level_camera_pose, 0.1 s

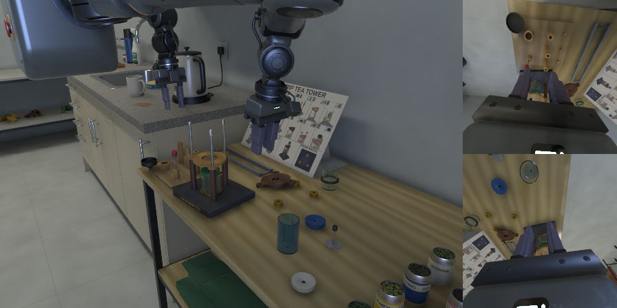R 66 304 786, -10 99 14, -79 0 -61, 28. L -202 306 1199, 8 99 -15, 88 0 47, 38. Base. Camera 1312, -1 38 93, 100 2 0
R517576446490599514421500439028 L449576550508599485588500547038 B500500500

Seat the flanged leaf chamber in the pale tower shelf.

L450576550 B502499500
